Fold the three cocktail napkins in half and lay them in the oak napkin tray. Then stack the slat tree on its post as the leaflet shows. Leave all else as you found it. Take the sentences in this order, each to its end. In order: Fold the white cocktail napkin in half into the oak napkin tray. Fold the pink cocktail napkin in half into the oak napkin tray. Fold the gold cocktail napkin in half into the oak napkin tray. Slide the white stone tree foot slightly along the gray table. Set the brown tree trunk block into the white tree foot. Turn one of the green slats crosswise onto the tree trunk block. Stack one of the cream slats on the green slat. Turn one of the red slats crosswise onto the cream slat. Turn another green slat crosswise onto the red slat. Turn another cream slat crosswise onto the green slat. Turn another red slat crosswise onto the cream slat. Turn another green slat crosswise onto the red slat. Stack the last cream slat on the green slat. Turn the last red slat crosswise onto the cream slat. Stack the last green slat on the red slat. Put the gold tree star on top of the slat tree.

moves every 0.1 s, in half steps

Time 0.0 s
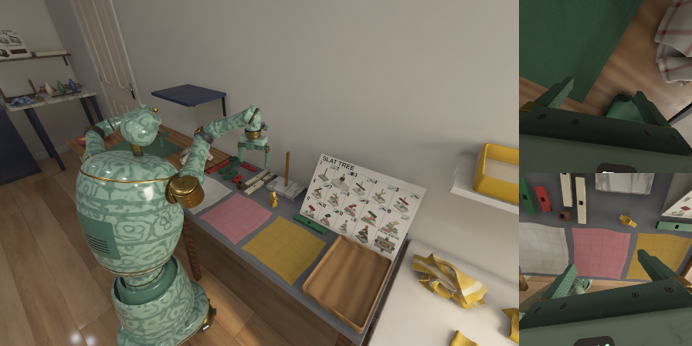C533 R494635476500600500592500461110e436614504 L332667590500600501592500461110e280627542

L501498498
B499502494
R499498497 B497506479
B495511461
L499498497 B494515449
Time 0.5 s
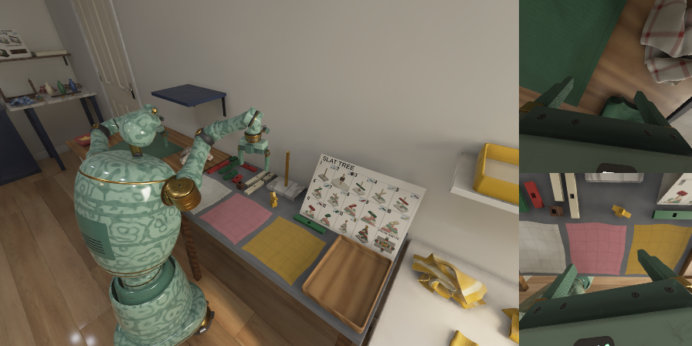C533 R494635465500600500589500454110e438614499 L342667592500600500589500454110e284627546

R501500498 B494516444
B494515449
B496511462
B498506481
hold
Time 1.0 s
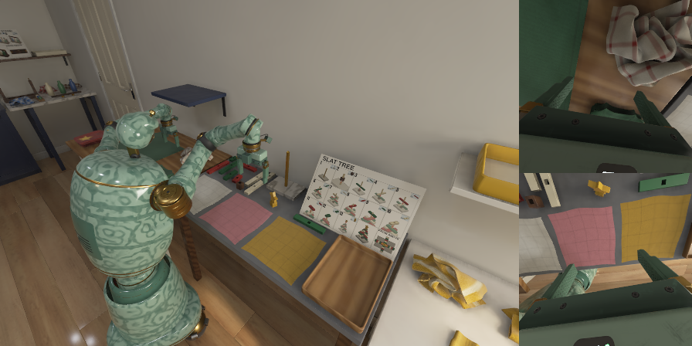C533 R493635448500600500582500442110e442614487 L359667594500600500582500443110e297627557

B499500498
B499500497
B499501495
B500502494
B499503492
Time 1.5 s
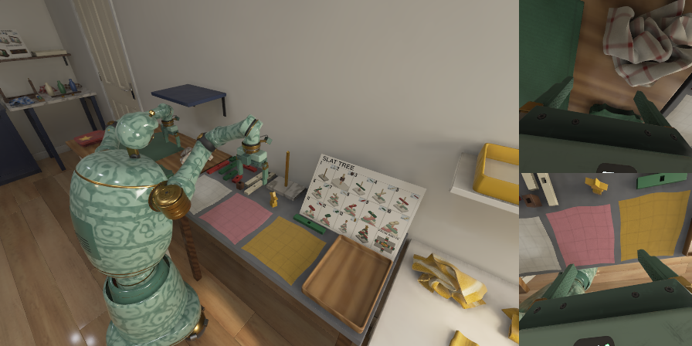C533 R493635446500600500581500441110e442614486 L361667594500600500581500442110e299627558

B499503491
B499503489
B499503488
B498504487
B498504486
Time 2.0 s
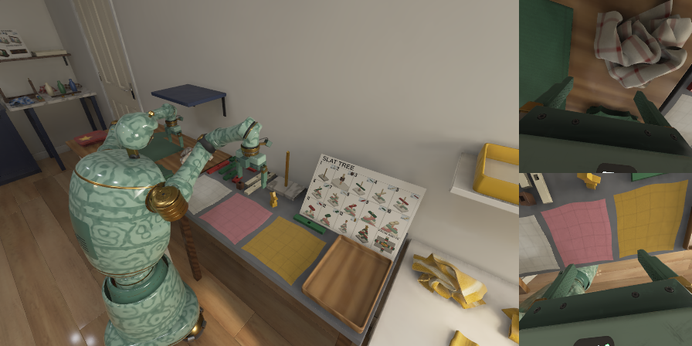C533 R492635440500600500578500438110e443614483 L366667594500600500579500438110e302627561

B498504484
B498505484
B498505483
B498505483
B498505482
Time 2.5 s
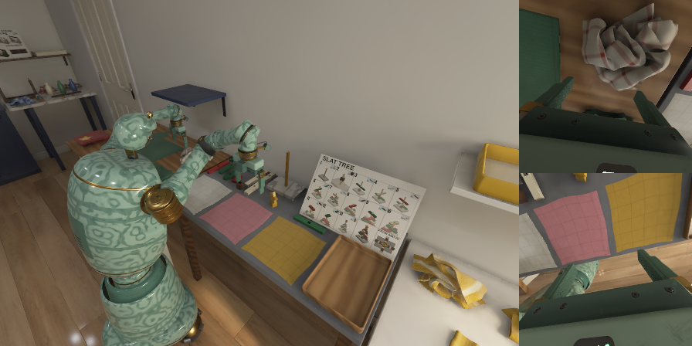C533 R490635432500600500574500433110e444614478 L374667593500600500575500433110e308627564

B497505482
B497505482
B498505482
B498505482
B498505482
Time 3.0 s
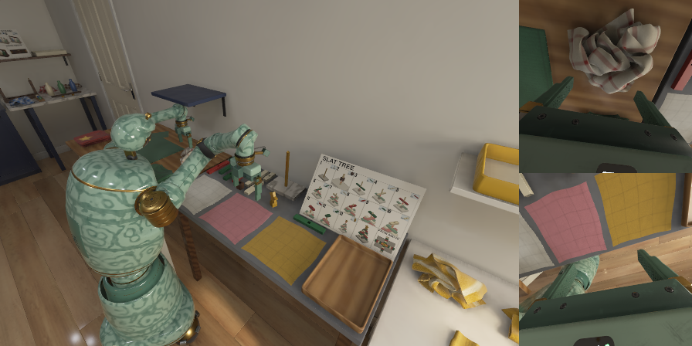C533 R488635423500600500570500428110e445614472 L383667592500600500570500429110e315627567

B498505482
B498505483
B498505484
B498505485
B498504486
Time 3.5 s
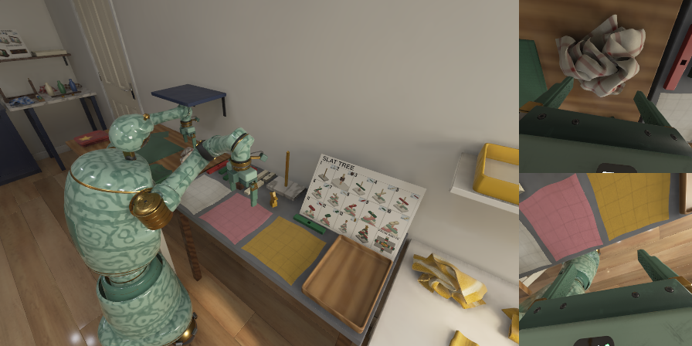C533 R485635416500600500565500424110e445614467 L390667590500600500566500425110e321627570

B498504487
B498503487
B499503488
B499503490
B499503492
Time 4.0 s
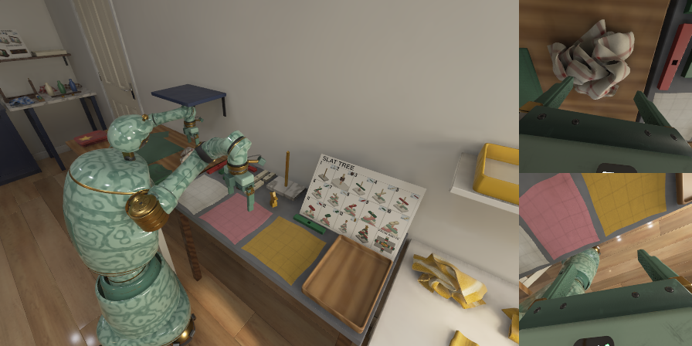C533 R483635411500600500562500421110e445614463 L396667589500600500562500422110e326627572

B499502494
B499501495
B499501496
hold
hold
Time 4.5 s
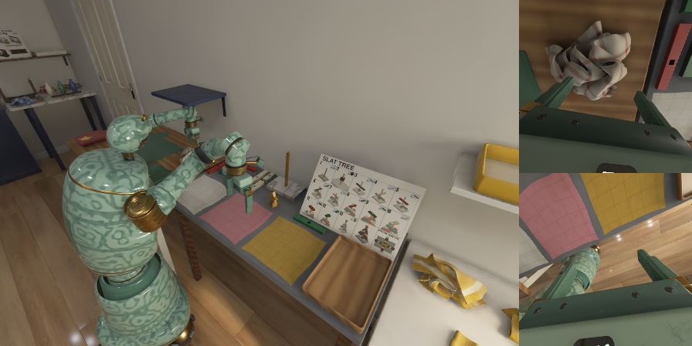C533 R482635409500600500561500421110e445614462 L397667588500600500561500421110e328627572

hold
hold
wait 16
R498498493498502499500
R494494481496506500500
R488490468490510503500
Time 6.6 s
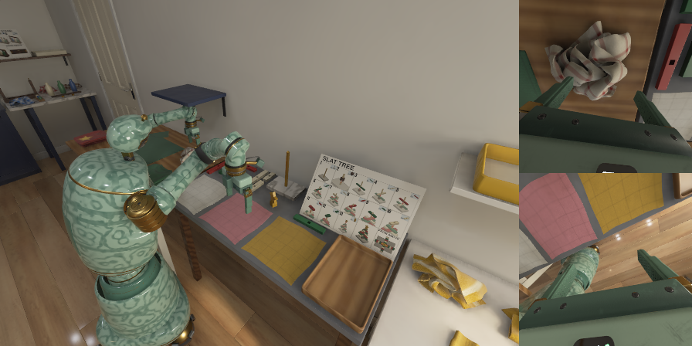C533 R481635407500600498559499420110e446614462 L397667588500600500561500421110e328627572

R485486454486514503500e526512486
R479482443482518504500e537522482
R471476436477524504500e541524477
R458468429472528507500e545528472
R448460427467532509500e551536466
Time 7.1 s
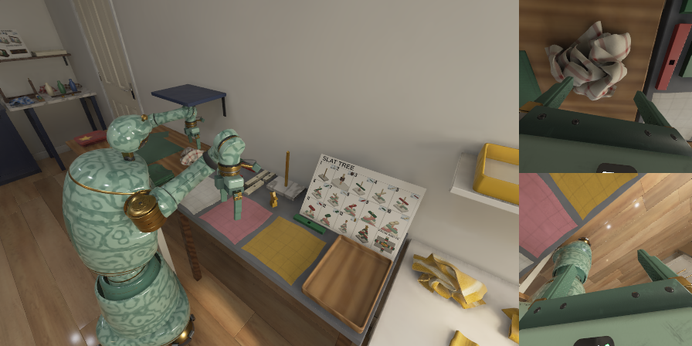C533 R474629393494598481544485411110e455619456 L397667588500600500561500421110e328627572

R438454432464536510500e553540460
R427446443460542511500e556548453
R415440458455546513500e557556444
R410436479452550514500e555560439
R409436504449552515500e551560432
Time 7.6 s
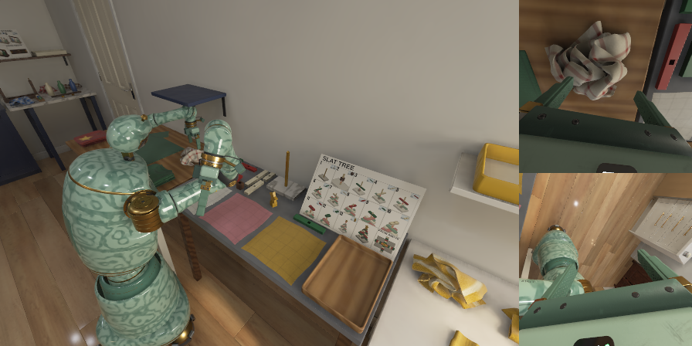C533 R455615380472584453511454412110e469631444 L397667588500600500561500421110e328627572

R411440533447554517500e548566424
R416450560448556515500e541566417
R422464588448556513500e533560416
R428484612455550513500e523550425
R430506632469540514500e515534444
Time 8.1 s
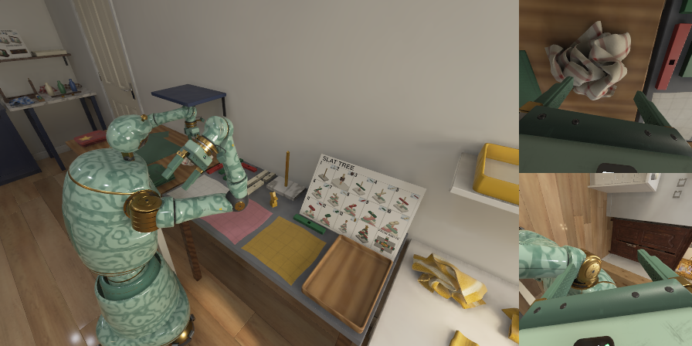C533 R434604399438553442483419444110e478646424 L397667588500600500561500421110e328627572

R424526647491530514500e507510469
R414544651517516511500e503486497
R403562652543502505500e498464523
R398576648560488499500e491448541
R402588638571476492500e484436549
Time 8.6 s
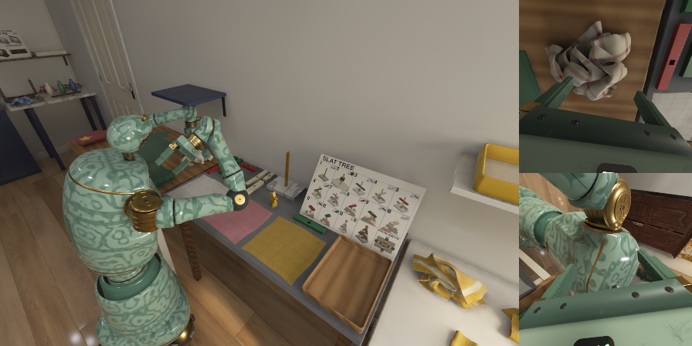C533 R411617438430557456485429431110e478642426 L397667588500600500561500421110e328627572

R412598623575464487500e479432550
R428606612575456483500e476434547
R448610600570450479500e471434543
R467608588563446474500e472438534
R482602577555442472500e471444532
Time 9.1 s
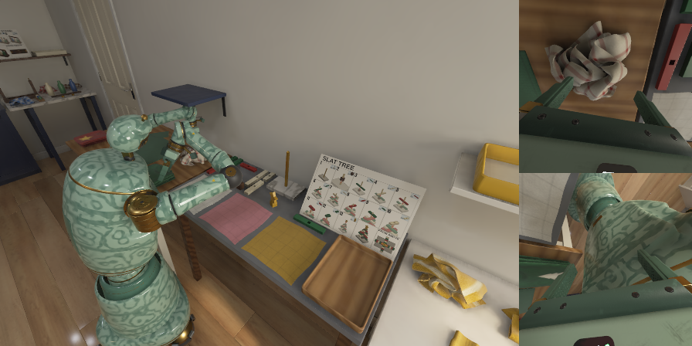C533 R395645466457587476516482403110e471625438 L397667588500600500561500421110e328627572

R495592566549442471500e471448527
R506582558541442470500e469452525
R514570548534446472500e474458518
R518558539526450476500e475466516
R520548533519456477500e478470513
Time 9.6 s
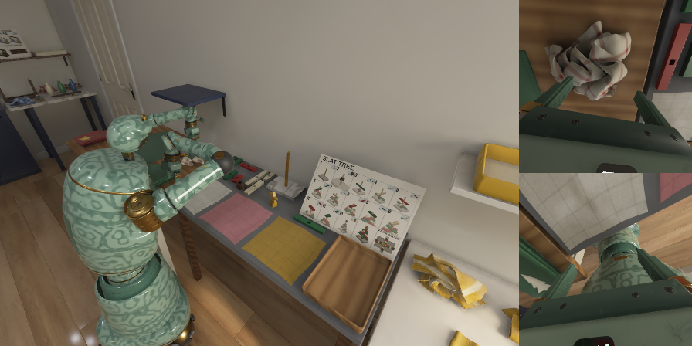C533 R397666480488599493561502421110e464614444 L397667588500600500561500421110e328627572

R518536526516464480500e479474511
R513524518512474485500e485480507
R509516510505484491500e493486502
R505506504503492497500e498494499
hold
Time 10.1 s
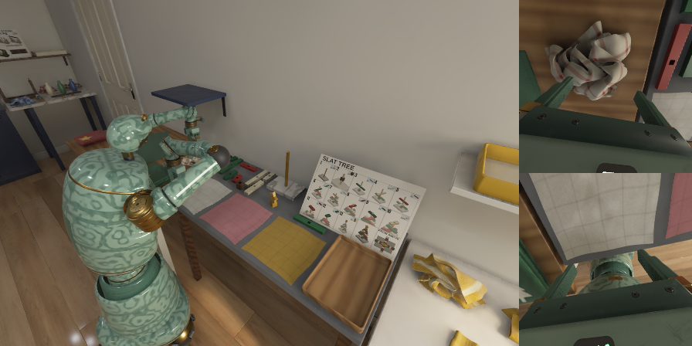C533 R401673485500600500577500436110e461610446 L397667588500600500561500421110e328627572

hold
hold
hold
hold
R500500500 L503500493500508500500
L505500487500516500496
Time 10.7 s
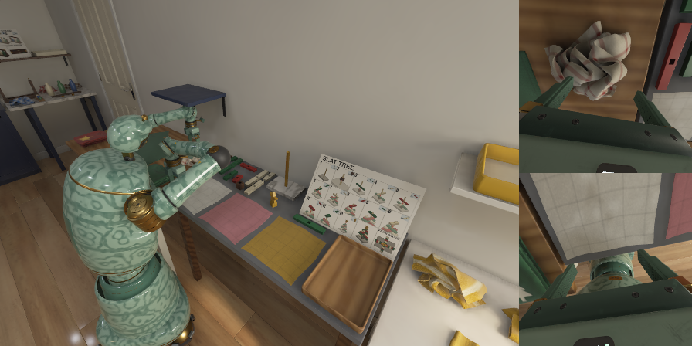C533 R401673485499600500577500436110e461610446 L397667588500600500560500420110e328627572

L510500480500524500500
L514500475500530500497
L515500471500534500500
L516500470500536500500
L514500469500536500500
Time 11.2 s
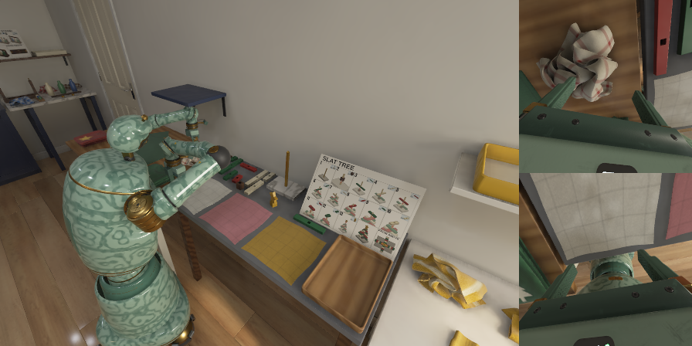C533 R401673485499600500577500436110e461610446 L401668582500600501535500407103e330628572

L513502471500534500495
L515502471498534499500
L515500471498534499497
L513500471500534500500
L513502471500536500497
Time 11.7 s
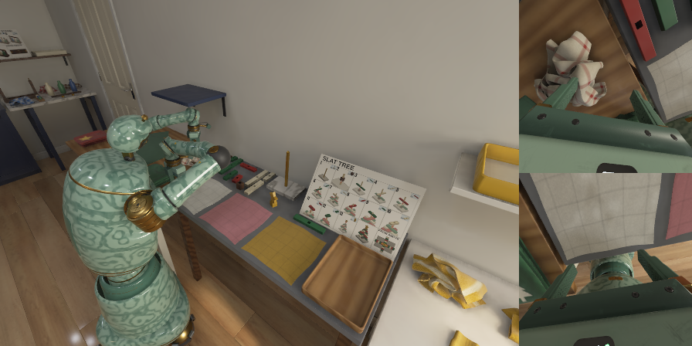C533 R401673485499600500577500436110e461610446 L405668574500600500505500400095e334629572

L515502471500536500500
L515500471500534500500
L515500471500534500500
L513500471500534500495
L513502471500534500500
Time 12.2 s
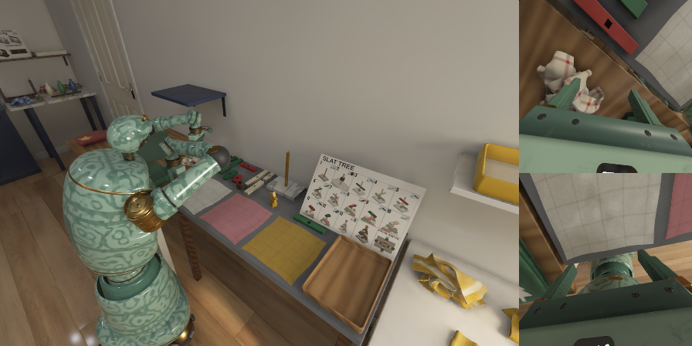C533 R401673485499600500577500436110e461610446 L409669567500600500472500404087e338630572

L515500471498534499497
L515500471498536499500
L513502471500536500500
L513502471501534498500
L515500471501534498495
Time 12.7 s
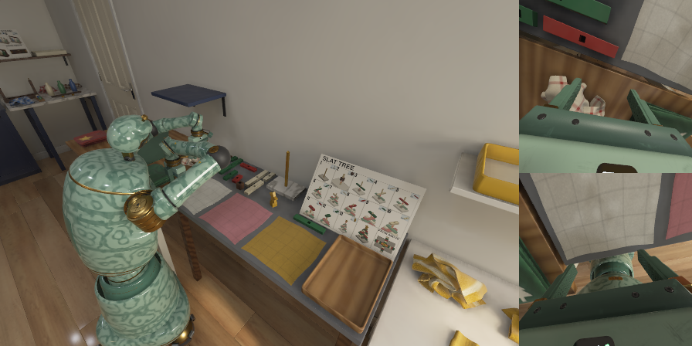C533 R401673485499600500577500436110e461610446 L413670559500600500443500418084e343632572

L515500471500534500500
L515502471500534500497
L515502471500534500500
L513500471500534500497
L513500471500534500500
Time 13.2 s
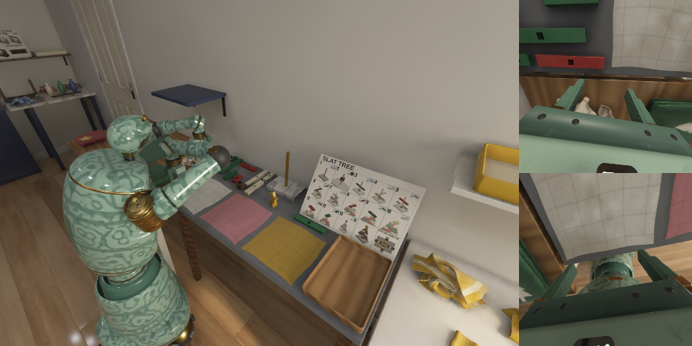C533 R401673485499600500577500436110e461610446 L417670552500600500420500440073e349634571

L515502471500536500500
L515502471500536500500
L515500471500534500495
L513500471500534500500e524516492
L513500471498534499497
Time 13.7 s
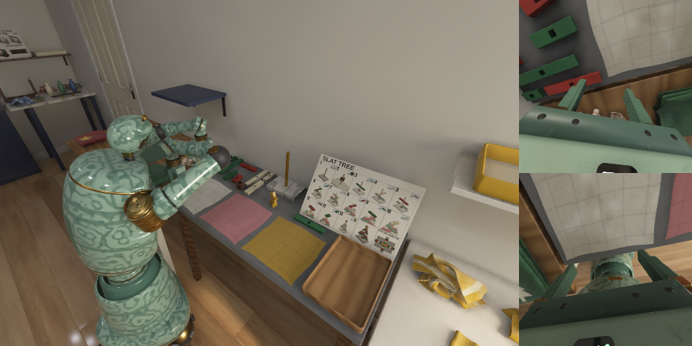C533 R401673485499600500577500436110e461610446 L421671544500600500405500468068e356636569

L515502471498534499500
L515502471500534500497
L515500471500534500500
L513500471500536500500e521496491
L512502473501536498500e521496491
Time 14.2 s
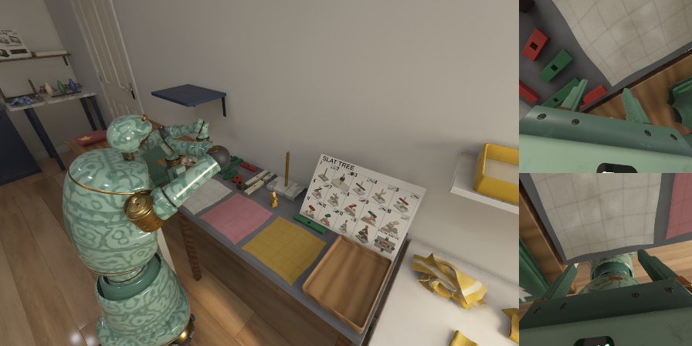C533 R401673485499600500577500436110e461610446 L425671537499600500400499500062e362638566

L512500473501534498495e521504491
L515502471500534500500
L515502471500534500497
L515500471500534500500e524502488
L513500471500534500497e521498489
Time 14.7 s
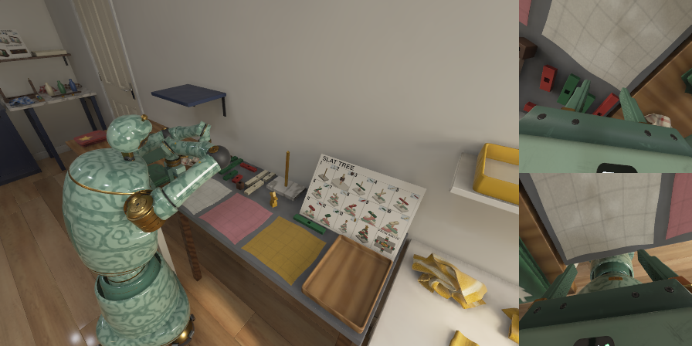C533 R401673485499600500577500436110e461610446 L429672530500600500405500531054e368639563

L513500471500534500500e522500487
L515502471498534499500e519500488
L514502473498534499500
L512500474501530498497
L510500480501522498500
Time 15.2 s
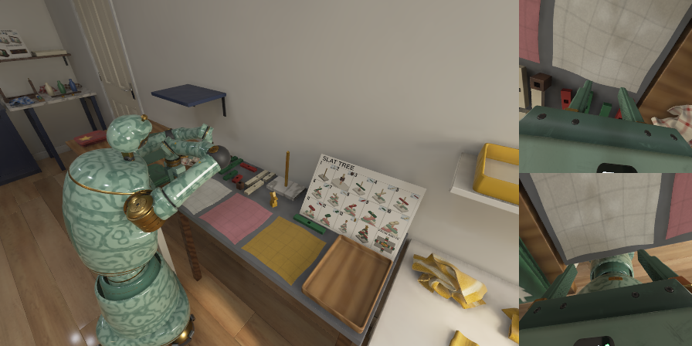C533 R401673485499600500577500436110e461610446 L432672523500600500419500559048e374639560

L505500487500516500500
L502500494500508500500
hold
L499498497
hold
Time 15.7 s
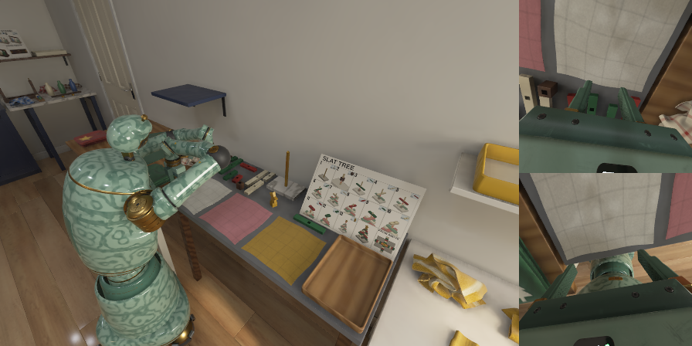C533 R401673485499600500577500436110e461610446 L433673521500600500423500564048e376640559

hold
hold
hold
L498496499
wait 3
R500510500501500498492 L500510500500502500500
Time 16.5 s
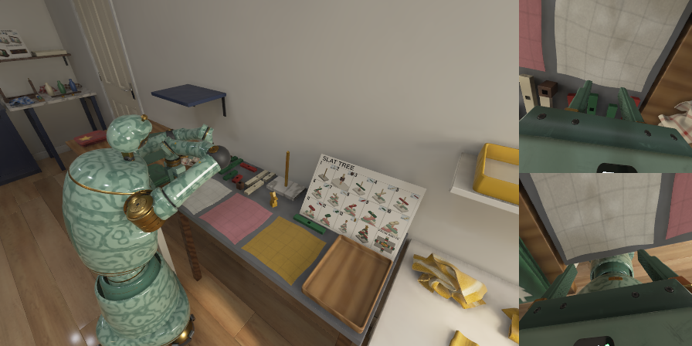C533 R401673485499600500577500436110e461610446 L433672521500600500423500564048e375640559

R500520500501502498475 L502524501
R500526500 L504538501
R500518500 L504544500500502500500
R501506498 L503530499
L500510500
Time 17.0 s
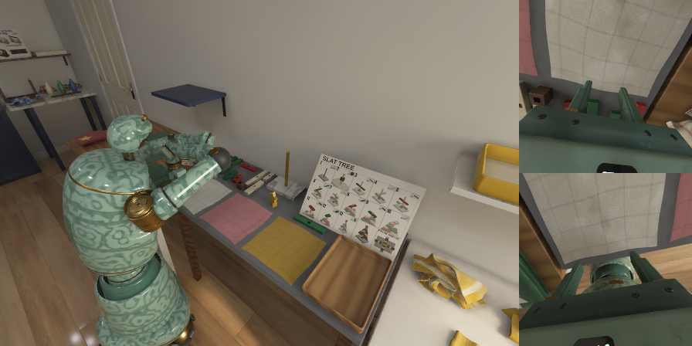C533 R401677485500600500576500435085e461612447 L434681521500600500424500566048e375647558

hold
hold
R500498500500500500463
L500502500
L500504500
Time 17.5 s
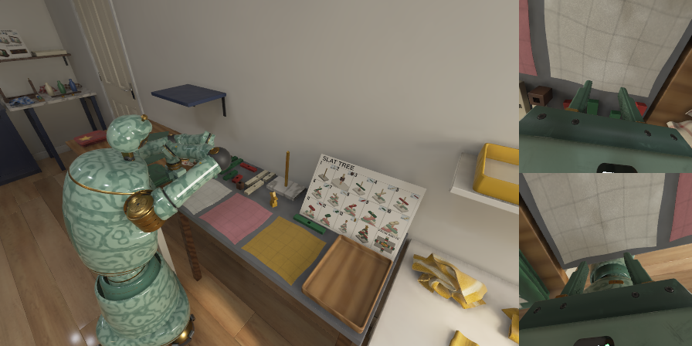C533 R402677485500600500576500435049e461612447 L434681521500600500424500566048e375647558

R498500499 L499504497
R498502499 L499504497
R498504499 L498506499
R498504499 L500506500
R498504499 L500504500
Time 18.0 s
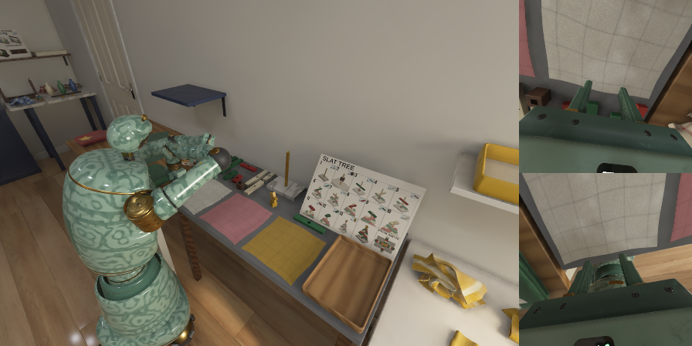C533 R401678485500600500576500435048e461612447 L434683522500600500424500566048e375649558

R500504500 L499504497
R501504498 L499504497
R501504498 L498504499
R498504499 L500504500
R498504499 L500506500
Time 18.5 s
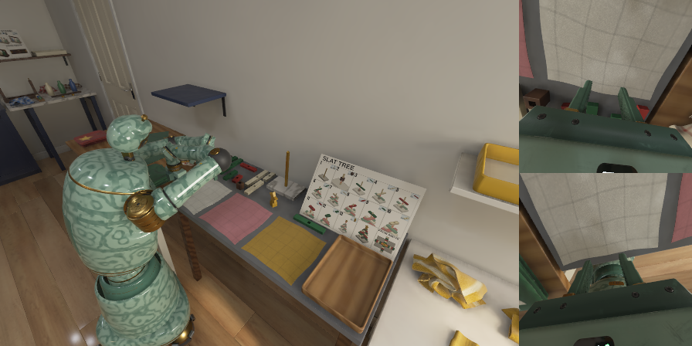C533 R401679485500600500576500435048e461613447 L434684521500600500424500566048e375650558

R498504499 L498506499
R500504500 L498504499
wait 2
R499500497
hold
R500500500 L499500497
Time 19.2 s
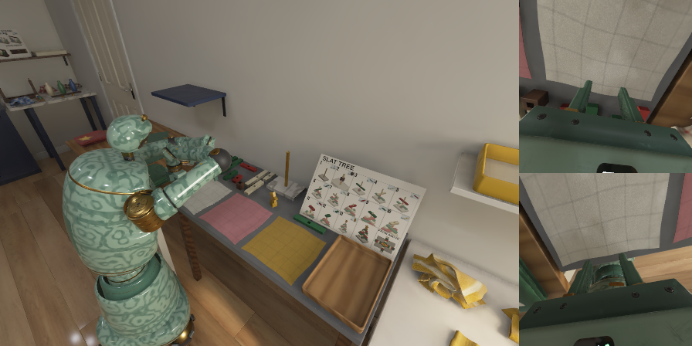C533 R401680485500600500576500435048e462614447 L434685521500600500424500566048e375651558

R507506505500502500500 L501504498500502500500
R513514511 L501510498
R516526514500504500500 L503518499500502500500
R516536514 L503524497501502498500
R512542509500502500500 L501526496
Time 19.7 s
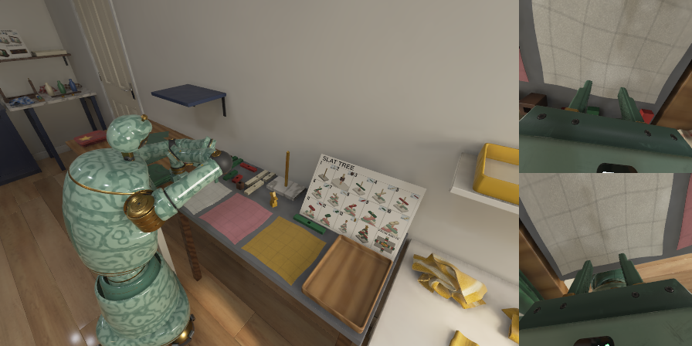C533 R405685488500600500574500433048e463617448 L435689521500600500426500567048e375654557

R505542504 L501526498500502500500
R499534502 L500522500
R498522499 L500514500
R499510497 L498506499
hold
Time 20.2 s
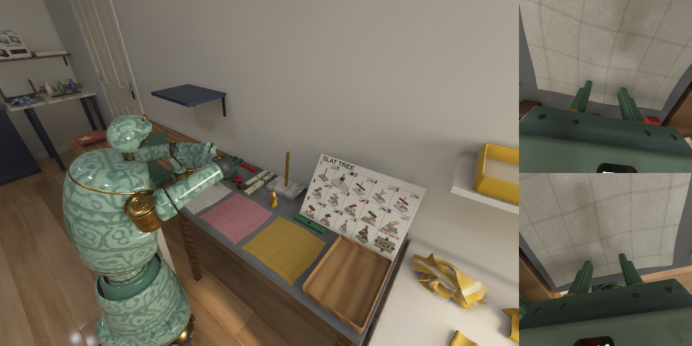C533 R405693488500600499574500433048e463621449 L435694521500600500426500567048e375658556

hold
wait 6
R498502499 L500502500
R498504499 L500504500
R498504499 L498506499
R500504500 L498506499
